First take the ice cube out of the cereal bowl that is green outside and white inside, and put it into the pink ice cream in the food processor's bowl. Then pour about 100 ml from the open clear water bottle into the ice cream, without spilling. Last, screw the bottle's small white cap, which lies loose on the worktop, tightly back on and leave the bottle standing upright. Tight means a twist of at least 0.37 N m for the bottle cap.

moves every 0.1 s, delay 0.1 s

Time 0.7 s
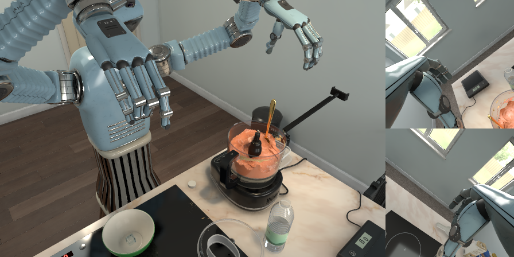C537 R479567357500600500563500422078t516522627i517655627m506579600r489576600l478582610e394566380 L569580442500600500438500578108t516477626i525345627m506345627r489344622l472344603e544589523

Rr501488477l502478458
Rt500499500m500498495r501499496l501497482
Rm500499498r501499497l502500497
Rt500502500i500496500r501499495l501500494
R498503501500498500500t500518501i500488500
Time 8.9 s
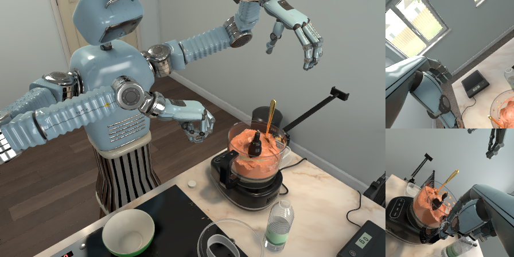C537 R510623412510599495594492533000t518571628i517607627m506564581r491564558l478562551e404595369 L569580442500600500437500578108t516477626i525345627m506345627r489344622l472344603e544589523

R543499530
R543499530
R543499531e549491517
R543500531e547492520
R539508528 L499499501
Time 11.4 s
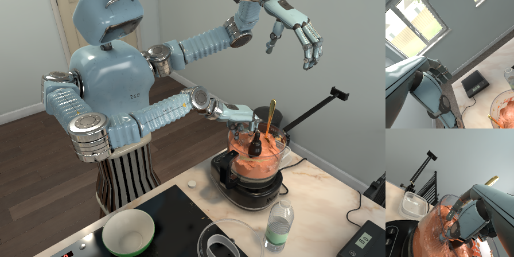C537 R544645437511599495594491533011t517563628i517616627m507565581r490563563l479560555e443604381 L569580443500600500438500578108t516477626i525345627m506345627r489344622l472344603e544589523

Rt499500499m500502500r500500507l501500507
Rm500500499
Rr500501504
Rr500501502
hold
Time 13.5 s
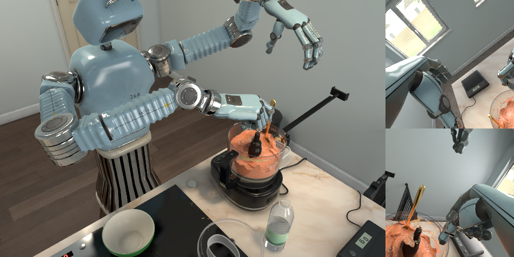C537 R545618410523593528597477499014t517562627i517616627m507570582r491563572l479560562e427602373 L569580442500600500438500578108t516477626i525345627m506345627r489344622l472344603e544589523

R499504466514510496500e487515494
R499506466514511496500
R499510467514511497500
R499513469514511496500
R498517470514511496500
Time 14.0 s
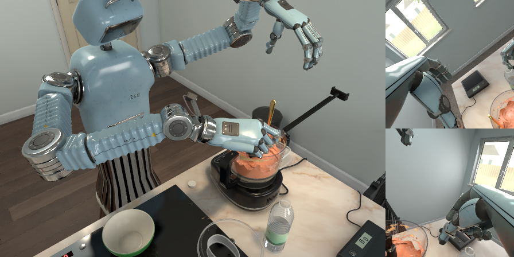C537 R545621392536581546593475472014t517562627i517616627m507570582r491563572l479560562e420612370 L569580442500600500438500578108t516477626i525345627m506345627r489344622l472344603e544589523

R498522471514510497500
R499525472514510497500
R499529474514511496500
R499533476514511496500
R499536476514511496500
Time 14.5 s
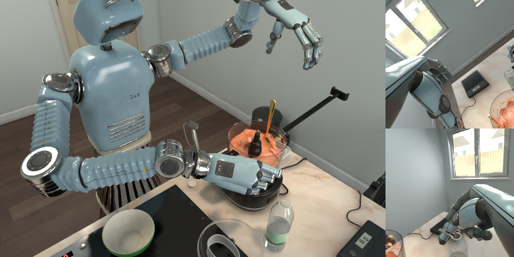C537 R545634377551564558583480448014t517562627i517616627m507570582r491563572l479560562e416627371 L569580442500600500438500578108t516477626i525345627m506345627r489344622l472344603e544589523

R498538477514511496500
R498540477514511497500
R499540478514510497500
R499537480513510497500
R499533482511509497500
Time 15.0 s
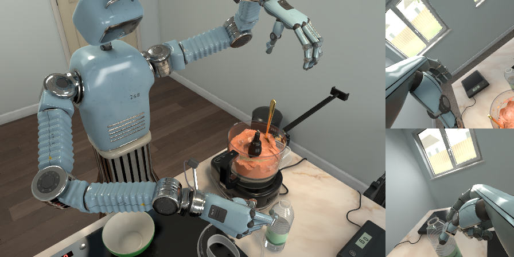C537 R546654364566544561570493429014t517562627i517616627m507570582r491563572l479560562e415645377 L569580442500600500438500578108t516477626i525345627m506345627r489344622l472344603e544589523

R499526486508507498500
R499517491506505498500
R500510495504503499500
R500504498501502500500
hold
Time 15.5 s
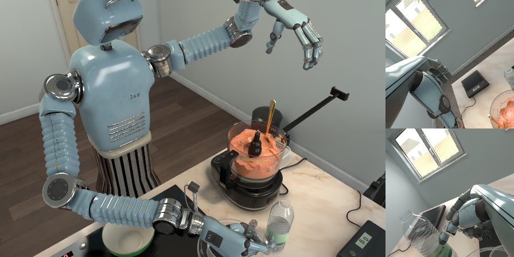C537 R546665358573534559563500422014t517562627i517616627m507570582r491563572l479560562e416652381 L569580442500600500438500578108t516477626i525345627m506345627r489344622l472344603e544589523

hold
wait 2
Rt499500500i500502501m500499501
Rt499491501i500511502m500501511r500500506l501500502
Rt499478502i504521501m498526536r499508527l502500519
Rt499470500i506532499m498562545r497546551l499521548
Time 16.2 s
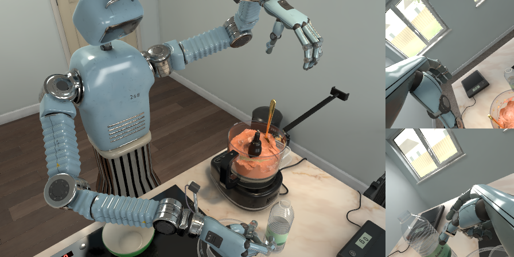C537 R546664358573534559562500422022t517557628i517623629m507570588r491563576l480560564e416652381 L569580443500600500438500578108t516477626i525345627m506345627r489344622l472344603e544589523

Rt499470498i506524498m499573533r494580544l493563551
Rt500482498i505517498m502552510r498579521l490593518
Rt500489498m502524499r502548499
Rm501514497r503519495l499531487
Rr502507497l501509493
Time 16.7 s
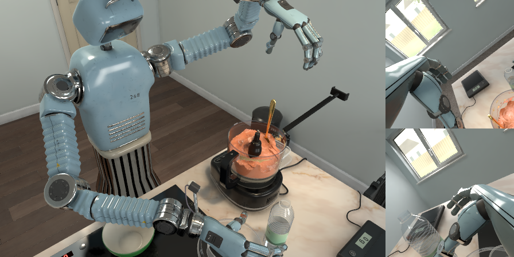C537 R546664358573534559562500422108t516524627i525654627m506647629r488651624l471651607e416652381 L569580442500600500438500578108t516477626i525345627m506345627r489344622l472344603e544589523

Rr500504499
hold
Rm500501500
Rt500500499
hold
hold
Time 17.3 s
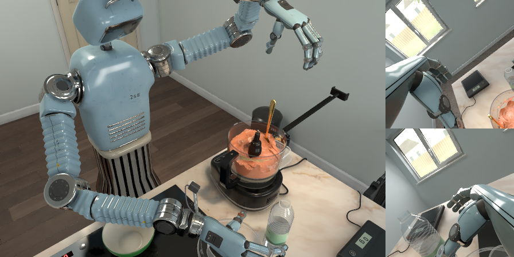C537 R546664358573534559562500422108t516523626i525655627m506655627r489656622l472656603e416652381 L569580442500600500438500578108t516477626i525345627m506345627r489344622l472344603e544589523

R502502502t500503500i500495500m500495500r500495500l500497502
R506505505t500506502i500488500m500488500r500488500l500491503
R512510509t500509501i500488500m500488500r500488500
R517513513t500509500i500495500m500490500r500490500l500494500 L500500500
R522514517i500495500l500495500
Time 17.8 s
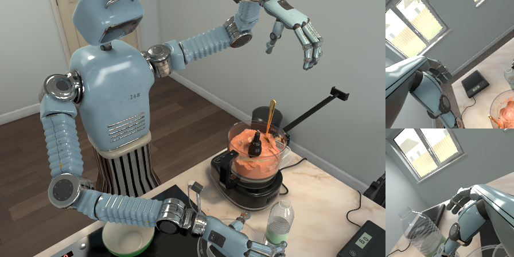C537 R550668361573534559563500422094t516532628i525643627m506643627r489644622l473647606e421655385 L569580442500600500438500578108t516477626i525345627m506345627r489344622l472344603e544589523

R524513518m500497500r500497500
R521509516i500497500l500498500
R516505513t500503499
R512503510
R508501507
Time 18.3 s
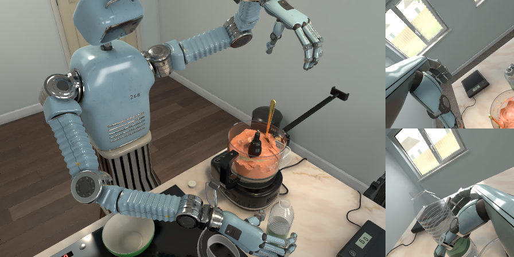C537 R561673370573534559563500422086t516536627i525639627m506639627r489640622l473642606e432658392 L569580442500600500437500578108t516477626i525345627m506345627r489344622l472344603e544589523

R504500503i500499500m500499500
Rt500503500i500496500m500498500
Rt500501500i500499500m500499500
Rt500505501i500497501m500498500
Rt500504500i500495500m500495500r500495500l500495500
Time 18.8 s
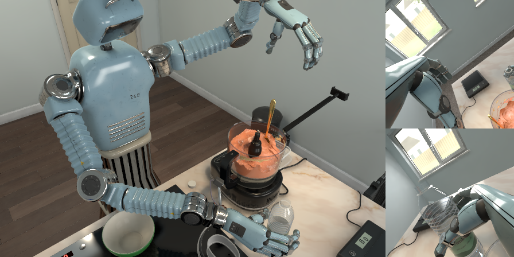C537 R562673371573534559562500422082t516539627i525637627m506638627r489640622l473643606e433658393 L569580442500600500438500578108t516477626i525345627m506345627r489344622l472344603e544589523

Ri500496500
Rt500503500i500496500m500495500r500495500l500495500
Rt500498500i500495500m500495500r500495500l500496500
Rm500495500r500495500l500495500
Ri500496500m500495500r500495500l500496500
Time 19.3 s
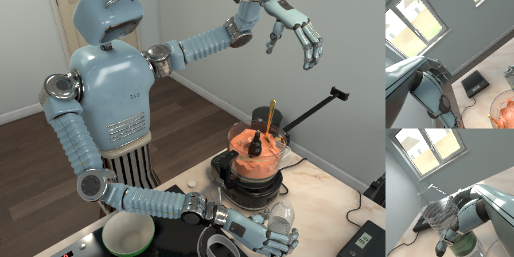C537 R562673371573534558562500422072t516541628i525630628m506631627r489633622l473635606e433658393 L569580442500600500438500578108t516477626i525345627m506345627r489344622l472344603e544589523

Ri500495500m500495500r500495500l500496500
Rm500495500r500495500l500496500
Ri500495500m501500500r500495500l500496500
Ri500500499m501500500r500493500l500494500
Rt500505501i500498500m500499500l500495500
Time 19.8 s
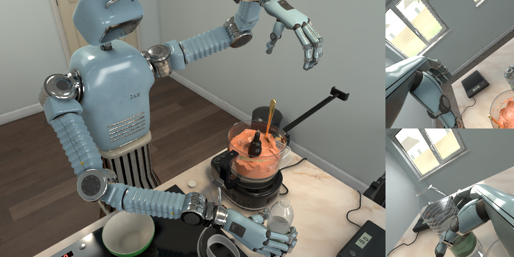C537 R562673371573534558562500422068t516540627i525624628m507626627r489626622l473628606e433658393 L569580442500600500438500578108t516477626i525345627m506345627r489344622l472344603e544589523

Rt500510501i500495500m500496500r500499500
Rt500514501i499492500m499495499r500498500
R500494500r500497500
R500486501t500511500i499490499m500493499l500497500e498496495
R499473501499500500500t500511500i500489499l500496500e498495494
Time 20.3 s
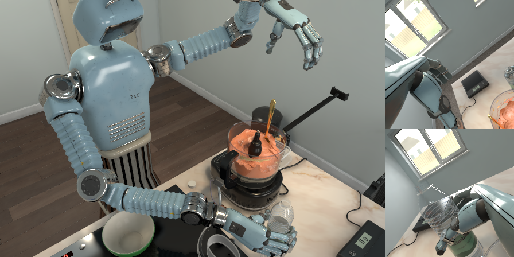C537 R562672371573534558562500422061t516546628i524623627m506624627r489625622l473624606e432657393 L569580442500600500438500578108t516477626i525345627m506345627r489344622l472344603e544589523

R497463502498500501500r500496500
R494456506494501503500i500489499
R492455509489503505500
R490464511485504506500
R488474514484504506500
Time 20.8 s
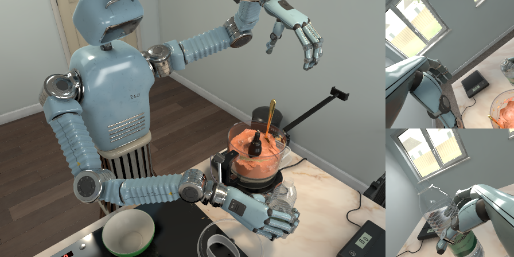C537 R560652373573546551560494420059t516547628i525622627m507623627r489624622l472620606e432656391 L569580442500600500438500578108t516477626i525345627m506345627r489344622l472344603e544589523

R488479514484504506500
R488481514483504507500
R489481514483504507500e501492495
R489482514483504507500e503490494
R489483514483503507500
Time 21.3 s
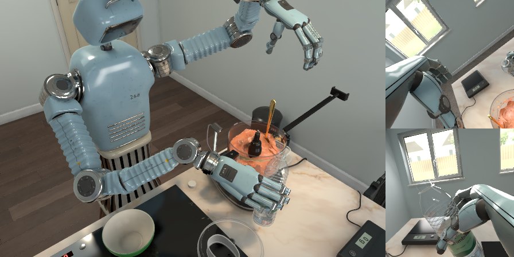C537 R553642379570567526554475420059t516547628i525622627m507623627r489624623l472620606e432654390 L569580442500600500438500578108t516477626i525345627m506345627r489344622l472344603e544589523

R490484514484503508500
R492485514484503508500
R493487514483502508500
R495490513483502509500
R496492511483501509500
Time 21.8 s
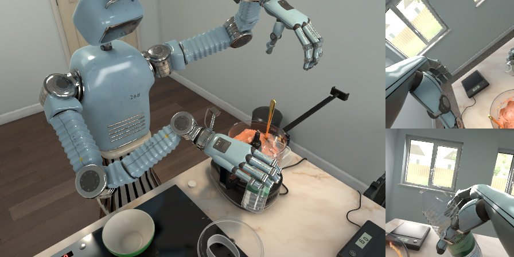C537 R547634385560580498554458427059t516547628i525622627m507623627r489623623l472620606e437648389 L569580442500600500438500578108t516477626i525345627m506345627r489344622l472344603e544589523

R498493511483500509500e508483495
R498495511484500510500
R499496511484500510500
R500497511484500509500
R500497509486500508500
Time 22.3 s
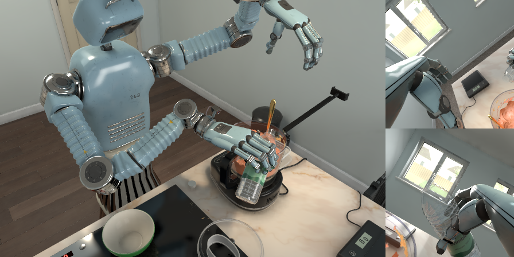C537 R546632390546584471561446442059t516547628i525622627m507623628r489623623l472620606e441641388 L569580442500600500438500578108t516477626i525345627m506345627r489344622l472344603e544589523

R500497507489500507500
R499498505492500506500
R499498504494499504500
hold
hold
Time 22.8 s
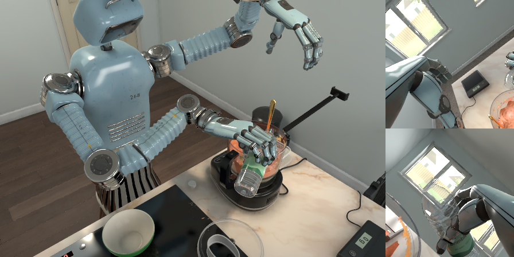C537 R546631392538582457567444451059t516547628i525622627m507623628r489623622l472620606e443637388 L569580442500600500438500578108t516477626i525345627m506345627r489344622l472344603e544589523

hold
hold
hold
hold
hold
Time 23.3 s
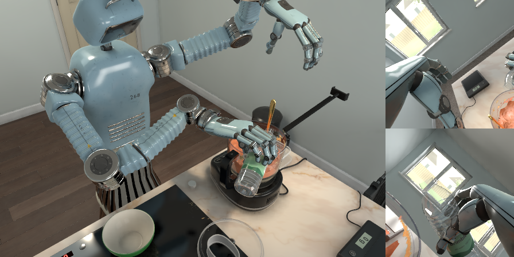C537 R546631392538582457567444451059t516547628i525622627m507623628r489623622l472620606e443637388 L569580442500600500438500578108t516477626i525345627m506345627r489344622l472344603e544589523

R500498502496501502500
R501498503492501505500
R502498503491501505500e506488500
R502498503491501505500
R501497502489500506500t500512500i499489499m500493499l500498500
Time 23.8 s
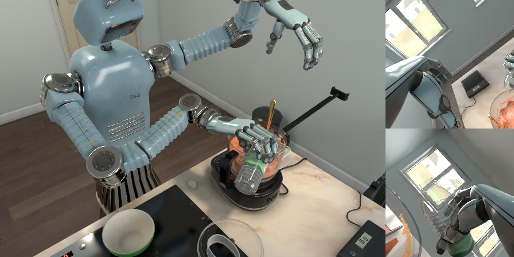C537 R546630393532579448569442456059t516547628i525622627m507623628r489623622l472620606e446633388 L569580442500600500438500578108t516477626i525345627m506345627r489344622l472344603e544589523

R501497502488500507500
R501495502489500507500
R500494503491500506500
R500495502494500504500
R500496501497500502500
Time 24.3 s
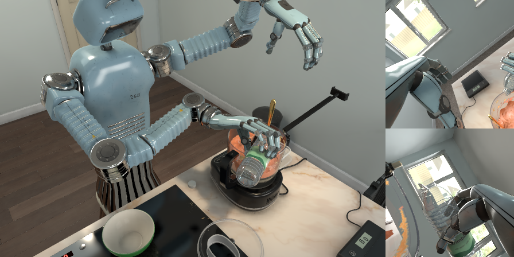C537 R547628393524570433576443468058t516548628i525622627m507623628r489623622l472618606e448629388 L569580442500600500438500578108t516477626i525345627m506345627r489344622l472344603e544589523

hold
hold
hold
hold
hold
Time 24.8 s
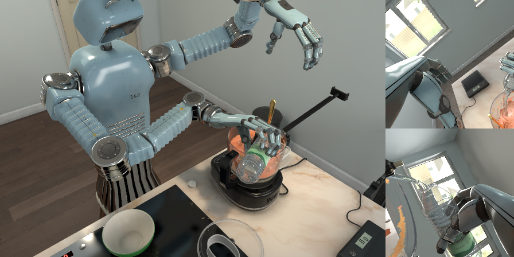C537 R547628393523569432576444468058t516548628i525622627m507623628r489623622l472618606e449628388 L569580442500600500438500578108t516477626i525345627m506345627r489344622l472344603e544589523

hold
hold
hold
hold
hold
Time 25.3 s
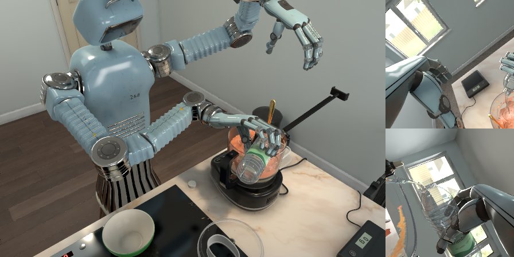C537 R547628393523569432576444468058t516548628i525622627m507623628r489623622l472618606e449628388 L569580442500600500438500578108t516477626i525345627m506345627r489344622l472344603e544589523

hold
hold
hold
hold
hold
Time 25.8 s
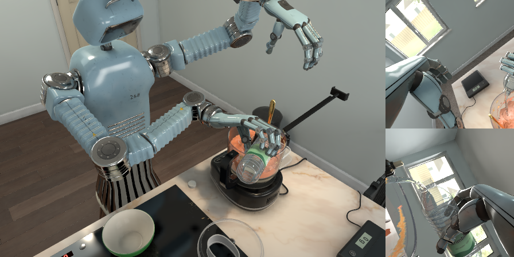C537 R547628393523569432576444468058t516548628i525622627m507623628r489623622l472618606e449628388 L569580442500600500438500578108t516477626i525345627m506345627r489344622l472344603e544589523

hold
R499502499503500498500
R498505499507500496500
R498505498510500494500
R498503498512500492500
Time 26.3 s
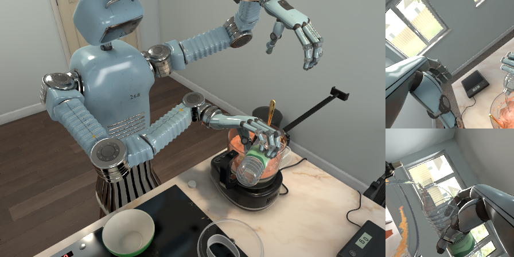C537 R547629393526573437574443464058t516548628i525622627m507623628r489623622l472618606e447631388 L569580442500600500438500578108t516477626i525345627m506345627r489344622l472344603e544589523

R497502496514500491500e493510498
R496503495515500491500
R495503494516500491500
R495503493515500491500
R496502494513500492500
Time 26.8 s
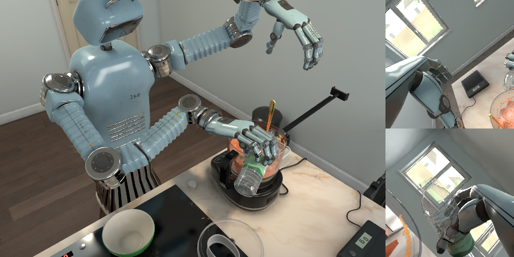C537 R545632391539583460565445448058t516548628i525622627m507623628r489623622l472618606e442639388 L569580442500600500438500578108t516477626i525345627m506345627r489344622l472344603e544589523

R497502496511500493500
R498501497509500495500
R498500498506501497500
R499500499503501498500
hold
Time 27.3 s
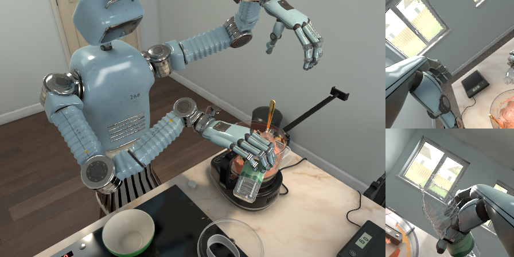C537 R545633390547585475559449438058t516548628i525622627m507623628r489623622l472618606e440643388 L569580442500600500438500578108t516477626i525345627m506345627r489344622l472344603e544589523

hold
hold
hold
hold
hold
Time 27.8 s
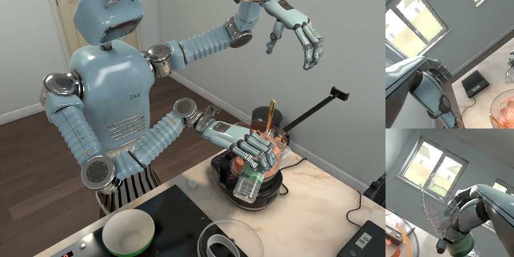C537 R545633390547584475559448438058t516548628i525622627m507623628r489623622l472618606e440643388 L569580442500600500438500578108t516477626i525345627m506345627r489344622l472344603e544589523

hold
hold
hold
hold
hold
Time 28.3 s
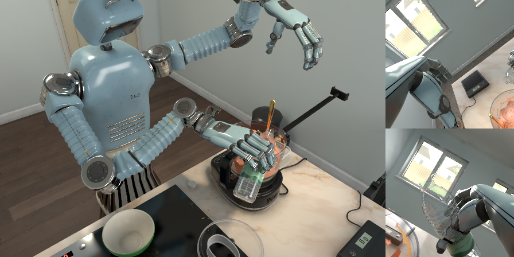C537 R545633390547584475559448438058t516548628i525622627m507623628r489623622l472618606e440643388 L569580442500600500438500578108t516477626i525345627m506345627r489344622l472344603e544589523

hold
hold
hold
hold
hold
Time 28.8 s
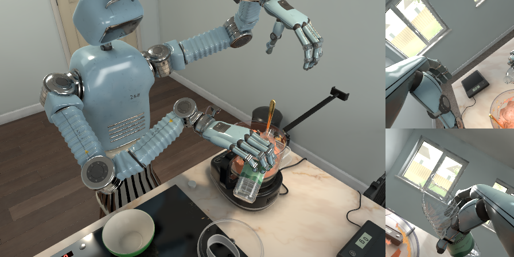C537 R545633390547584475559448438058t516548628i525622627m507623628r489623622l472618606e440643388 L569580442500600500438500578108t516477626i525345627m506345627r489344622l472344603e544589523

hold
hold
hold
hold
hold
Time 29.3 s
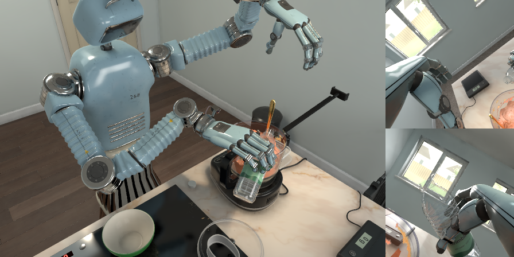C537 R545633390547584475559448438058t516548628i525622627m507623628r489623622l472618606e440643388 L569580442500600500438500578108t516477626i525345627m506345627r489344622l472344603e544589523

R496499497502499499500 L495501500500502500500t500493500i500508500m500508500r500508500l500504503
R493499494505498498500e489501493 L490503499500505500500t500491502i500512500m500512500r500512500l500509503
R488499488508498497500e483503490 L484504497500509500500t500489500i500512500m500512500r500512500l500509502
R484499484511497496500e477508490 L478506495500512500500t500490500i500512500m500512500r500512500l500512500
R481500482513496494500e472511490 L473509494500515500500t500489500i500512500m500512500r500512500l500511499
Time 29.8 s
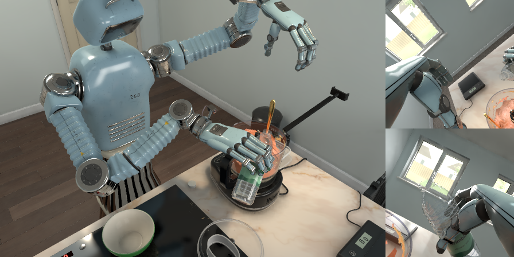C537 R542633387551585484559453435058t516548628i525622627m507623628r489623622l472618606e433645385 L564582442500600500446500584093t516467627i525358627m506357627r489357622l472354607e544591525

R480501481514497494500e470511491 L469510494500518500500i500512500m500512500r500512500l500511499
R479502481514497494500e470511493 L468510494500519500500t500494499i500512500m500512500r500512500l500511499
R478503483514497494500e468512495 L468510494500519501500t500495499i500512500m500512500r500512500l500512500
R477506484514497494500e468512496 L468511493500518501500t500493500i500511500m500511500r500511500l500510500
R477507484514497494500 L468511493500518501500t500489500i500505500m500505500r500505500
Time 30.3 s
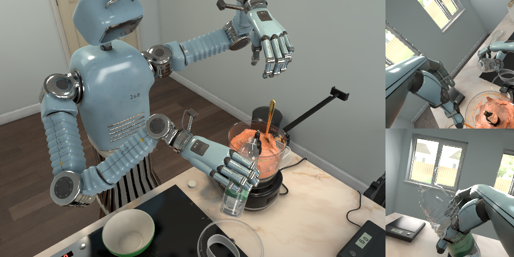C537 R531634378560579511559465427058t516548628i525622627m507623628r489623622l472618606e416652381 L547587438500600500477500597063t516457628i525378627m506377627r489377622l473375606e544595527

R477509485515496494500 L468512493500519501500t500489500i500503500m500503500r500503500l500503500
R476510487514496494500 L468511494500519501500t500489499
R475512489514497494500 L468514494500518500500t500499500i500503500m500502500
R474513489514497494500 L467516494500518500500t500494500i500506499m500504499
R474515490514497494500 L466522494501518501500t500498500i500501500m500501500
